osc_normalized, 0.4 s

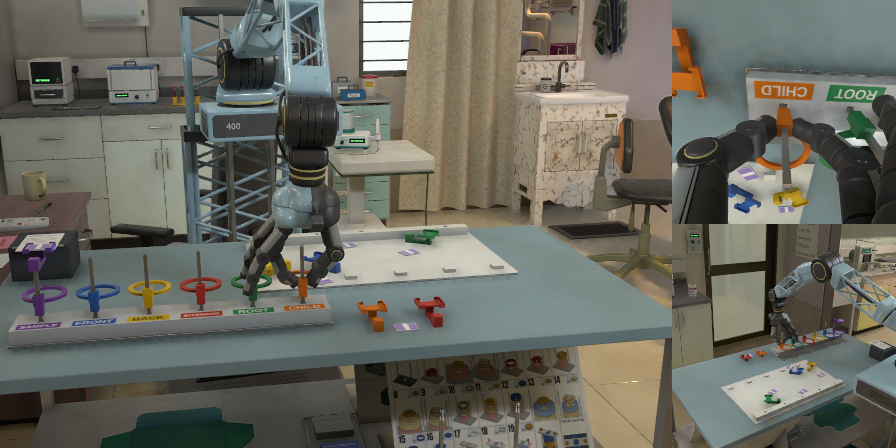R 873 -47 83, -14 -3 -99, -9 -99 4, 10, tips 0 -17 175, 30 95 176, 0 15 177, -30 96 176. Base. Camera 2092 -330 524, -93 26 -27, 27 96 -1

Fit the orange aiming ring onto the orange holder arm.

[0.002, -0.002, 0.058, 0.000, 0.000, 0.000, 0.83, 0.000, -0.075, 0.026, 0.000, 0.000, 0.000, 0.000, 0.101, 0.038, 0.000, 0.000, 0.000, 0.000, 0.000, 0.000]
